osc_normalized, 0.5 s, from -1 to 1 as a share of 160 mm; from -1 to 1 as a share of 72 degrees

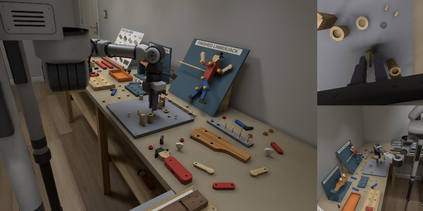R 562 128 60, 1 0 -100, 12 -99 0, 16. Base. Camera 222 -591 440, 41 81 -43, 90 -43 5

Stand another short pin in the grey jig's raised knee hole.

[0.124, -0.109, 0.266, 0.000, 0.000, 0.000, 0.70, 0.000, 0.000, 0.000]
